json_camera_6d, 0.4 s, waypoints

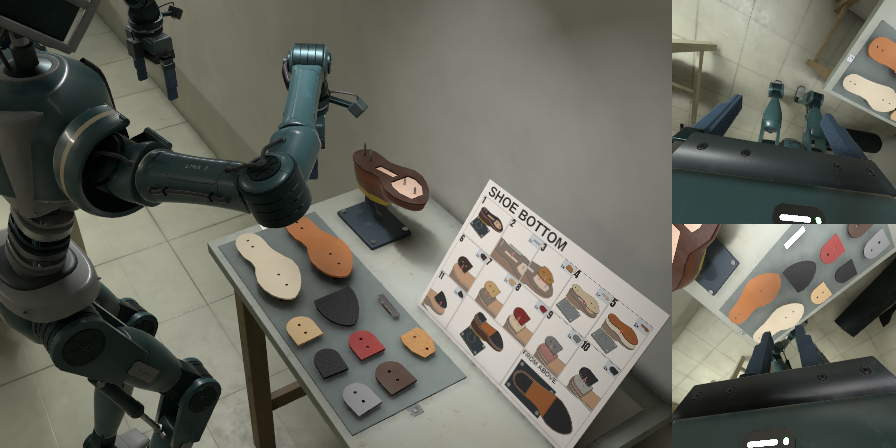R -44 -106 1340, 0 77 63, 4 63 -77, 32. L -387 -303 1580, 1 78 63, 68 46 -57, 110. Base. Camera 1077, 0 -78 -63
{"right": {"position": [-0.044, -0.106, 1.340], "rotation": [0.999, -0.025, 0.029, 0.038, 0.633, -0.774], "gripper": 0.032}, "left": {"position": [-0.387, -0.303, 1.580], "rotation": [0.730, -0.435, 0.527, 0.683, 0.458, -0.568], "gripper": 0.110}, "base": [0.000, 0.000, 0.000]}

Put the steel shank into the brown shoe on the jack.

{"right": {"position": [0.023, -0.024, 1.374], "rotation": [0.925, 0.235, -0.298, -0.379, 0.588, -0.715], "gripper": 0.028}, "left": {"position": [-0.387, -0.303, 1.580], "rotation": [0.730, -0.435, 0.527, 0.684, 0.458, -0.568], "gripper": 0.110}, "base": [0.000, 0.000, 0.000]}
